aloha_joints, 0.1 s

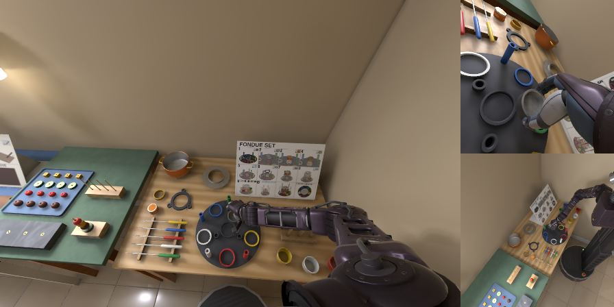R joints 27 42 -77 91 4 -38 62, 419 -134 78, 0 0 -100, 95 31 0, 52, tips 13 8 105, 20 73 105, 5 73 105, -8 35 47, -18 34 43. Torso joints 903. Base. Head -17 47. Camera 127 -26 823, 65 -20 -73, -29 -96 0
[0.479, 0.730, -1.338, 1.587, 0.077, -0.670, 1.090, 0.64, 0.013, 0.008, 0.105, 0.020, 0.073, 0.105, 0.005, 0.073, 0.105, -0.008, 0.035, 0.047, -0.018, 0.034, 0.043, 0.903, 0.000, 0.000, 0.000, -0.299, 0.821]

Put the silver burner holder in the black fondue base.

[0.446, 0.682, -1.361, 1.583, 0.021, -0.654, 1.059, 0.46, 0.014, 0.024, 0.103, 0.019, 0.065, 0.105, 0.005, 0.064, 0.104, -0.009, 0.035, 0.047, -0.018, 0.035, 0.043, 0.903, 0.000, 0.000, 0.000, -0.299, 0.822]
